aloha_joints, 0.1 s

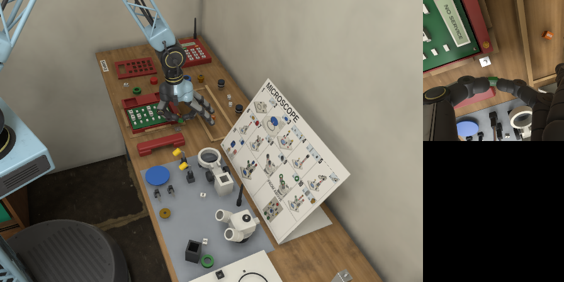R joints -3 37 -14 120 17 19 19, 632 -101 69, 8 -6 -99, 73 -68 10, 10, tips 0 -18 158, 30 111 167, 0 15 160, -30 110 168. Torso joints 493. Base. Camera 21 -802 933, 51 46 -72, 70 -71 5
[-0.057, 0.651, -0.250, 2.092, 0.300, 0.338, 0.337, 0.06, 0.000, -0.018, 0.158, 0.030, 0.111, 0.167, 0.000, 0.015, 0.160, -0.030, 0.110, 0.168, 0.493, 0.000, 0.000, 0.000]

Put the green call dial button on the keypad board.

[-0.211, 0.665, -0.359, 2.081, 0.390, 0.402, 0.596, 0.00, 0.000, -0.016, 0.157, 0.030, 0.111, 0.168, 0.000, 0.012, 0.159, -0.030, 0.110, 0.167, 0.493, 0.000, 0.000, 0.000]
